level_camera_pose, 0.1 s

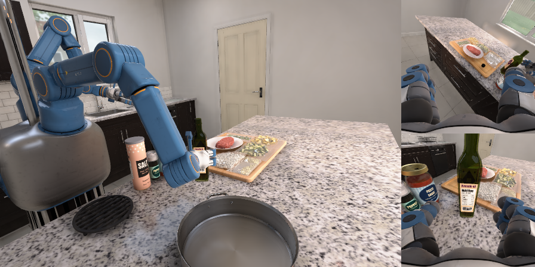R -36 274 642, 12 26 96, 99 0 -12, 90, tips 0 -57 116, 15 55 117, -15 55 117. L -414 100 1134, 95 32 5, 16 -33 -93, 115, tips 0 72 116, 15 -71 117, -15 -71 117. Camera 420, -2 29 96, 100 7 0
R491568411512526596599500488090t500500500i500500500m500500500 L396525533595532505516467407115t500500500i500500500m500500500

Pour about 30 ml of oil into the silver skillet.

R491569413512526596599500488082t500505500i500496500m500496500
